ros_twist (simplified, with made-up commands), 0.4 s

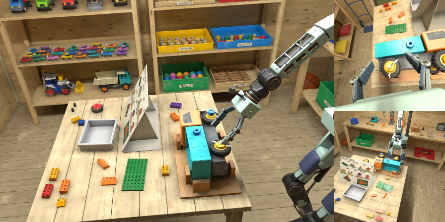R 641 72 230, 64 8 -76, 10 -99 -3, 108. Base. Camera 901 1006 1015, -5 -82 -57, -99 9 -5

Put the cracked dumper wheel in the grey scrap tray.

twist: {linear: {x: -0.012, y: 0.018, z: -0.001}, angular: {x: -0.05, y: -0.10, z: 0.17}}
gripper: {position: 0.108}
cmd_vel: {linear: {x: 0.000, y: 0.000}, angular: {z: 0.000}}
